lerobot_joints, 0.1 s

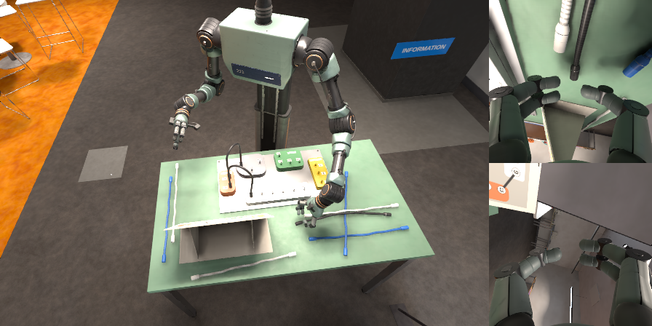R joints -14 11 129 51 -30 -59, 533 -161 421, 90 44 -1, -17 36 92, 23, tips 0 -20 129, 12 19 131, -12 20 131. L joints -1 31 76 57 -69 -151, 438 371 50, 20 -37 -91, 73 67 -12, 26, tips 0 22 129, 12 -21 130, -12 -21 131. Torso joints 887. Base. Camera 1042 418 1188, -54 -30 -78, -43 90 -4
{"right_j1.pos": -14.1, "right_j2.pos": 10.7, "right_j3.pos": 128.6, "right_j4.pos": 51.1, "right_j5.pos": -30.5, "right_j6.pos": -59.3, "right_grip.pos": 18, "right_thumb_x.pos": 0.0, "right_thumb_y.pos": -20.4, "right_thumb_z.pos": 129.4, "right_index_x.pos": 11.5, "right_index_y.pos": 19.5, "right_index_z.pos": 131.0, "right_middle_x.pos": -11.5, "right_middle_y.pos": 19.7, "right_middle_z.pos": 130.9, "left_j1.pos": -1.3, "left_j2.pos": 31.1, "left_j3.pos": 75.9, "left_j4.pos": 56.8, "left_j5.pos": -69.3, "left_j6.pos": -150.9, "left_grip.pos": 21, "left_thumb_x.pos": 0.0, "left_thumb_y.pos": 22.4, "left_thumb_z.pos": 128.9, "left_index_x.pos": 11.5, "left_index_y.pos": -21.1, "left_index_z.pos": 130.3, "left_middle_x.pos": -11.5, "left_middle_y.pos": -21.3, "left_middle_z.pos": 130.7, "t1.pos": 887.0, "forward.pos": 0.0, "left.pos": 0.0, "turn_left.pos": 0.0}

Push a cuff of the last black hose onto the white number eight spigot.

{"right_j1.pos": -14.1, "right_j2.pos": 10.7, "right_j3.pos": 128.5, "right_j4.pos": 51.2, "right_j5.pos": -30.5, "right_j6.pos": -59.3, "right_grip.pos": 18, "right_thumb_x.pos": 0.0, "right_thumb_y.pos": -20.3, "right_thumb_z.pos": 129.4, "right_index_x.pos": 11.5, "right_index_y.pos": 19.4, "right_index_z.pos": 131.0, "right_middle_x.pos": -11.5, "right_middle_y.pos": 19.8, "right_middle_z.pos": 130.8, "left_j1.pos": 1.0, "left_j2.pos": 28.7, "left_j3.pos": 71.2, "left_j4.pos": 55.1, "left_j5.pos": -68.7, "left_j6.pos": -154.1, "left_grip.pos": 21, "left_thumb_x.pos": 0.0, "left_thumb_y.pos": 22.4, "left_thumb_z.pos": 129.0, "left_index_x.pos": 11.5, "left_index_y.pos": -21.2, "left_index_z.pos": 130.1, "left_middle_x.pos": -11.5, "left_middle_y.pos": -21.4, "left_middle_z.pos": 130.6, "t1.pos": 887.0, "forward.pos": 0.1, "left.pos": 0.2, "turn_left.pos": 0.0}
